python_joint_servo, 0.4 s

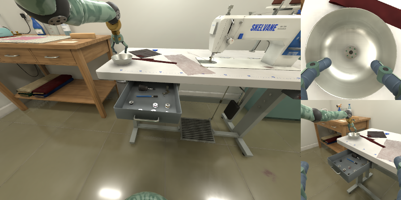R joints 31 34 -6 108 121 -81 35, 366 -94 356, -7 99 -7, 100 8 4, 83, tips 0 -50 96, 0 49 97. L joints 17 69 2 56 54 -68 119, 329 636 172, 21 35 -91, 86 -52 0, 40, tips 0 26 96, 0 -25 97. Torso joints 320. Camera 89 69 308, 48 61 -62, 78 -62 0
right.servo_j([0.543, 0.592, -0.104, 1.886, 2.108, -1.415, 0.608])
right.gripper.move(0.083)
right.move_thumb(0.000, -0.050, 0.096)
right.move_index(0.000, 0.049, 0.097)
left.servo_j([0.298, 1.204, 0.038, 0.979, 0.936, -1.184, 2.080])
left.gripper.move(0.040)
left.move_thumb(0.000, 0.026, 0.096)
left.move_index(0.000, -0.025, 0.097)
torso.move(0.320)

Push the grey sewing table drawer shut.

right.servo_j([0.548, 0.593, -0.104, 1.886, 2.109, -1.414, 0.613])
left.servo_j([-0.247, 1.131, 0.533, 1.404, 0.887, -1.216, 2.197])
torso.move(0.319)
